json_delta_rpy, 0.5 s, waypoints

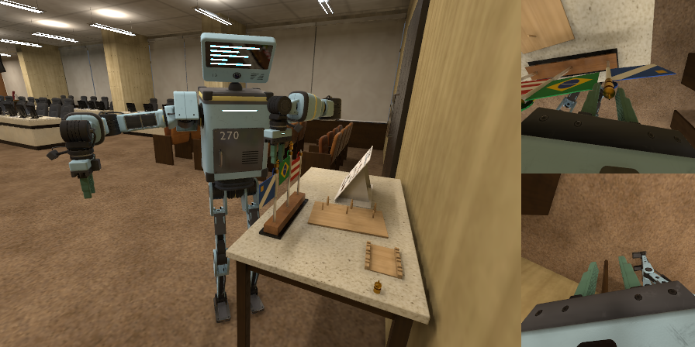R 356 -599 239, 0 0 -100, -100 -4 0, 38. L 416 67 323, 1 0 -100, 41 -91 0, 29. Base. Camera 1283 -308 568, -90 32 -31, 33 94 2

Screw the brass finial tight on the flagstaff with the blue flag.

{"right": {"position": {"x": 0.3, "y": 0.1, "z": 0.0}}, "left": {"position": {"x": -0.1, "y": 0.0, "z": -0.1}, "rotation": {"roll": 0.0, "pitch": 0.0, "yaw": 10.9}, "grip": 0.19}, "base": {"forward": -0.1, "left": 0.1, "turn_left": 0.0}}
